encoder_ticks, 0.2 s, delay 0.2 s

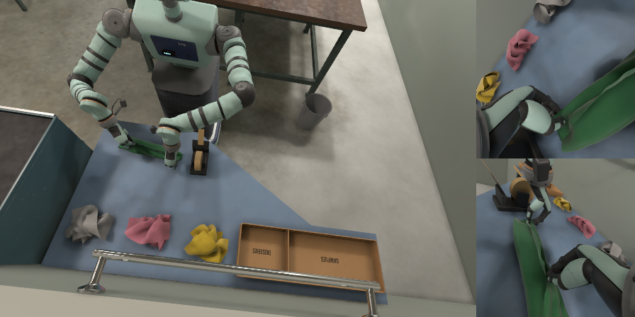R joints 58 42 -25 107 91 -100 59, 555 -106 46, -20 18 -96, 86 50 -9, 0, tips 12 38 103, 17 44 106, 3 43 105. L joints 106 45 -90 88 103 -82 92, 593 74 17, -35 3 -94, -94 0 35, 1, tips 13 -34 103, 17 -49 104, 3 -48 104. Torso joints 119. Base. Camera 961 297 875, -44 5 -90, -12 99 11
2707,2527,1766,3270,3079,908,2715,0,12,38,103,17,44,106,3,43,105,3249,2557,1025,3046,3218,1115,3099,1,13,-34,103,17,-49,104,3,-48,104,119,0,0,2048

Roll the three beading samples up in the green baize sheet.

2683,2526,1773,3299,3073,899,2729,0,14,48,100,17,35,102,4,40,103,3250,2557,1025,3046,3219,1114,3099,0,14,-41,101,18,-44,103,3,-46,103,119,0,0,2048
